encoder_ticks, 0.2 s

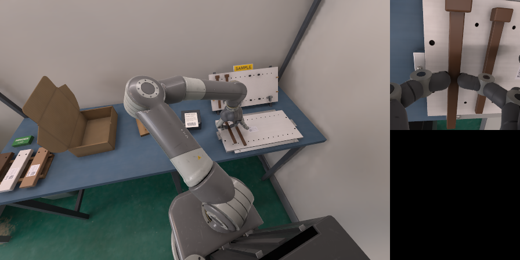R joints -30 59 -84 124 47 73 -8, 429 -268 64, 2 -11 -99, -17 -98 11, 9, tips 0 -18 158, 30 98 176, 0 14 160, -30 102 174. Torso joints 735. Base. Head -23 53. Camera 9 127 747, 56 -24 -79, -39 -92 0
1703,2723,1092,3455,2583,2884,1953,9,0,-18,158,30,98,176,0,14,160,-30,102,174,735,0,0,2048,1789,2647

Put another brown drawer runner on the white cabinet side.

1723,2744,1111,3447,2582,2891,1963,0,0,-1,146,30,98,176,0,-12,144,-30,108,169,735,0,0,2048,1790,2647
